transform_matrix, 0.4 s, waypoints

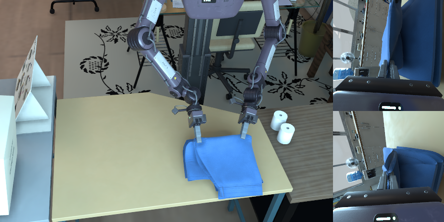R 563 -125 116, 88 1 -48, -48 0 -88, 7. L 563 74 116, 81 -39 -44, -48 0 -88, 8. Base. Camera 1635 -488 1363, -71 14 -69, 15 99 5
right matrix: 0.004 -0.482 0.876 0.563 -1.000 0.001 0.005 -0.125 -0.003 -0.876 -0.482 0.116; gripper: 0.007
left matrix: -0.339 -0.481 0.808 0.563 -0.922 -0.002 -0.388 0.074 0.188 -0.877 -0.443 0.116; gripper: 0.008
base: 0.000 0.000 0.000

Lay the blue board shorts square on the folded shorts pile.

right matrix: 0.008 -0.499 0.867 0.542 -1.000 -0.007 0.006 -0.125 0.003 -0.867 -0.499 0.099; gripper: 0.004
left matrix: -0.338 -0.481 0.809 0.542 -0.922 -0.003 -0.387 0.074 0.188 -0.877 -0.443 0.099
